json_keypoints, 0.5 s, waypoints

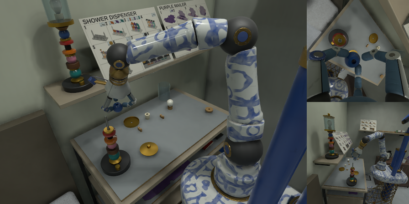R 489 187 321, 42 -8 -90, 19 -97 17, 35, tips 0 -32 133, 16 9 129, -23 14 132. Base. Camera -98 485 734, 65 -54 -54, -66 -75 -5
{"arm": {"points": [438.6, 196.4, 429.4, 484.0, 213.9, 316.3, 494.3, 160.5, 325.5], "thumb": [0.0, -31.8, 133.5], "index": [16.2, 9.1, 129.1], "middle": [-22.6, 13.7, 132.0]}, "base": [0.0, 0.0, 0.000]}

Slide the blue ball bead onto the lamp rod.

{"arm": {"points": [430.4, 237.0, 434.5, 476.8, 247.2, 322.5, 484.0, 208.2, 329.1], "thumb": [0.0, -25.2, 130.8], "index": [15.7, 9.4, 128.5], "middle": [-17.3, 6.0, 127.5]}, "base": [0.1, 0.0, 0.000]}
